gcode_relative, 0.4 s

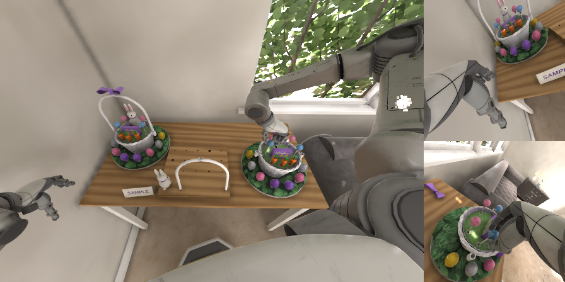R 457 -405 226, -2 -2 -100, -34 -94 3, 23, tips 15 30 134, 26 68 135, 7 69 136, -10 44 66. L 466 441 184, 0 0 -100, -100 0 0, 104, tips 9 10 133, 25 -112 135, 6 -113 135, -11 -113 131. Base. Head -17 49. Camera 130 -22 720, 63 -19 -75, -29 -96 0

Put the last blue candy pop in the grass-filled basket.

T1 G91 G1 X-0.8 Y0.0 Z-8.0 A0.0 B0.0 C0.0 S7.7
T2 G91 G1 X-0.4 Y0.0 Z0.2
